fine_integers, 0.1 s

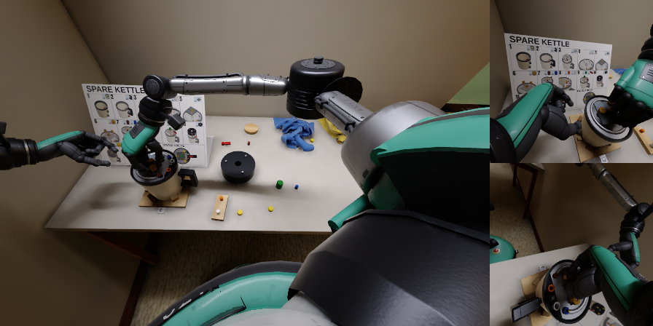R 485 14 170, 0 0 -100, -13 99 0, 8, tips 17 31 124, 15 63 125, 7 45 70, -10 42 61, -21 40 56. L 575 109 182, -34 -62 -70, -87 49 -1, 22, tips 15 -21 124, 15 -72 125, 6 -43 74, -10 -40 66, -21 -39 60. Base. Head -32 48. Camera 91 -42 567, 52 -35 -77, -53 -85 3
48530,1375,17028,-1997,31339,-47,819,1696,3063,12405,1525,6260,12520,692,4502,6979,-1005,4183,6142,-2136,4031,5560,57486,10875,18158,12132,-20823,5195,2155,1515,-2139,12409,1526,-7248,12523,641,-4339,7396,-965,-3985,6645,-2099,-3870,6004,0,0,0,-5582,8385

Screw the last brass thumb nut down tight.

48532,1379,17034,-1992,31337,-49,1124,1096,2863,12405,2125,6460,12520,691,4495,6891,-1010,4179,6152,-2096,4036,5564,57486,10876,18160,12131,-20823,5196,2170,1556,-2141,12409,1523,-7242,12520,638,-4356,7373,-970,-3975,6640,-2073,-3867,6004,5,7,2,-5577,8383
